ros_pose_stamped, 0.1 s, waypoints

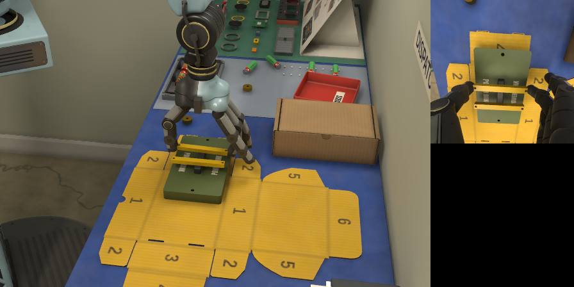R 431 -368 877, 0 0 -100, 84 -54 0, 108, tips 0 -70 176, 30 94 176, 0 62 178, -30 104 173. Base. Camera 18 -1348 1610, 34 75 -57, 91 -41 0
pose: {position: {x: 0.4313, y: -0.3680, z: 0.8768}, orientation: {x: 0.878, y: 0.479, z: -0.001, w: 0.002}}
gripper: {position: 0.1082}
thumb: {thumb_x: 0.0000, thumb_y: -0.0696, thumb_z: 0.1763}
index: {index_x: 0.0303, index_y: 0.0941, index_z: 0.1760}
middle: {middle_x: 0.0000, middle_y: 0.0619, middle_z: 0.1780}
ring: {ring_x: -0.0303, ring_y: 0.1037, ring_z: 0.1730}
base: {forward: 0.0000, left: 0.0000, turn_left: 0.000}

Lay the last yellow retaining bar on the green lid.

pose: {position: {x: 0.4309, y: -0.3682, z: 0.8764}, orientation: {x: 0.881, y: 0.473, z: 0.000, w: 0.002}}
gripper: {position: 0.1086}
thumb: {thumb_x: 0.0000, thumb_y: -0.0703, thumb_z: 0.1763}
index: {index_x: 0.0303, index_y: 0.0942, index_z: 0.1759}
middle: {middle_x: 0.0000, middle_y: 0.0629, middle_z: 0.1780}
ring: {ring_x: -0.0303, ring_y: 0.1048, ring_z: 0.1730}
base: {forward: 0.0007, left: 0.0000, turn_left: 0.000}
